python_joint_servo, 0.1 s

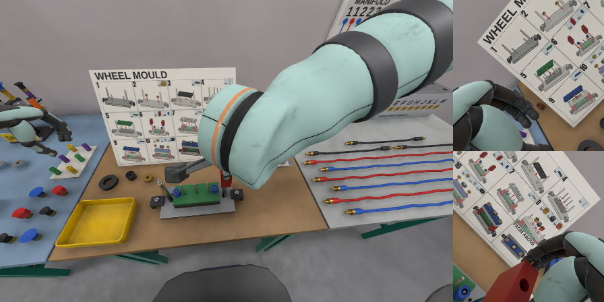R joints 136 50 -90 136 113 -96 145, 370 -28 1034, 0 0 -100, 100 0 0, 49, tips 12 7 105, 20 69 105, 5 69 105. L joints 107 112 -79 132 109 -77 71, 436 332 1053, 0 0 -100, -100 0 0, 30, tips 13 -18 105, 20 -60 105, 6 -61 106. Torso joints 189. Base. Head -6 39. Camera 178 -7 1303, 64 -8 -77, -10 -99 2
right.servo_j([2.367, 0.871, -1.565, 2.368, 1.972, -1.682, 2.537])
right.gripper.move(0.049)
right.move_thumb(0.012, 0.007, 0.105)
right.move_index(0.020, 0.069, 0.105)
right.move_middle(0.005, 0.069, 0.105)
left.servo_j([1.863, 1.956, -1.376, 2.305, 1.895, -1.349, 1.234])
left.gripper.move(0.030)
left.move_thumb(0.013, -0.018, 0.105)
left.move_index(0.020, -0.060, 0.105)
left.move_middle(0.006, -0.061, 0.106)
torso.move(0.189)
base.move(0.000, 0.000, 0.000)
head.move(-0.101, 0.676)

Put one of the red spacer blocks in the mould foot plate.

right.servo_j([2.337, 0.842, -1.593, 2.388, 1.911, -1.674, 2.585])
right.gripper.move(0.035)
right.move_thumb(0.016, 0.049, 0.093)
right.move_index(0.018, 0.046, 0.101)
right.move_middle(0.005, 0.047, 0.098)
left.servo_j([1.863, 1.956, -1.376, 2.305, 1.895, -1.348, 1.233])
left.move_index(0.020, -0.059, 0.105)
left.move_middle(0.006, -0.060, 0.106)
head.move(-0.099, 0.676)
